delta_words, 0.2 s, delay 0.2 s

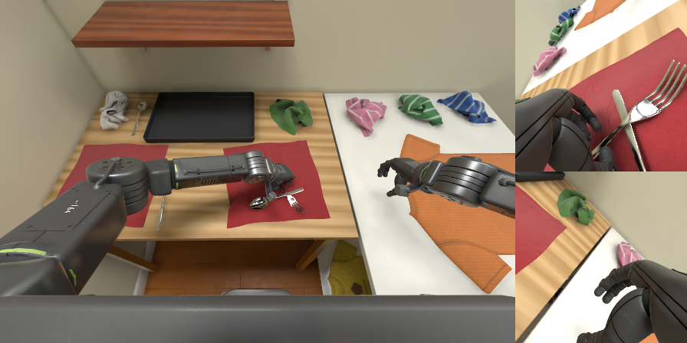R 339 503 286, 0 100 0, 0 0 100, 45, tips 13 10 105, 20 68 105, 5 68 105, -8 34 55, -18 33 50. L 78 645 354, 0 100 0, -85 0 -52, 11, tips 14 -22 90, 14 -56 92, 6 -36 63, -8 -33 56, -18 -33 50. Base. Head 0 57. Camera 1505, 0 84 54, 100 0 0

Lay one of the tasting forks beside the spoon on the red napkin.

R right 0 close 1t500500500m500500500r500500500l500500500 L right 2 down 9 near 2 tipaway 0 close 1t500500500i500500500m500500500r500500499l500500499 B500500500
